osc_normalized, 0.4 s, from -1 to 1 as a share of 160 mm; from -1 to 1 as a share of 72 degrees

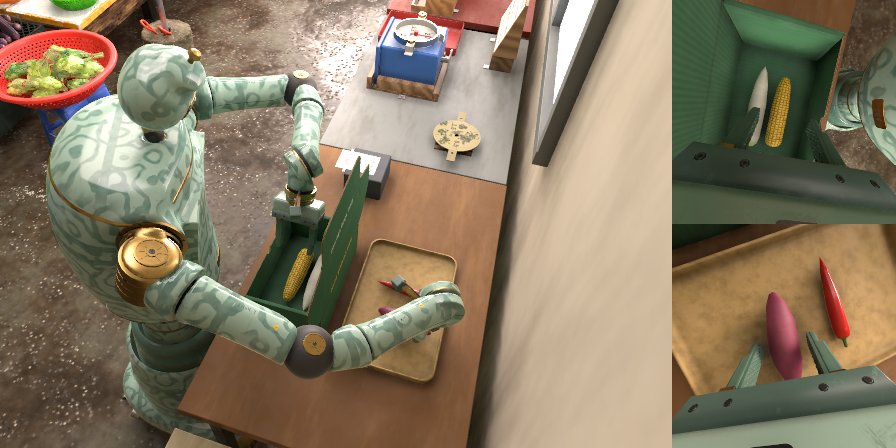R 589 -211 32, -17 37 -92, 57 79 21, 61. L 346 -38 135, -15 -32 -94, -91 42 1, 66. Base. Camera 344 -810 1113, 8 64 -76, 99 -12 1

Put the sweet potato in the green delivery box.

[-0.005, 0.008, -0.031, 0.000, 0.000, 0.000, -0.11, 0.000, 0.000, 0.000, 0.000, 0.000, 0.000, -0.20, 0.000, 0.000, 0.000]
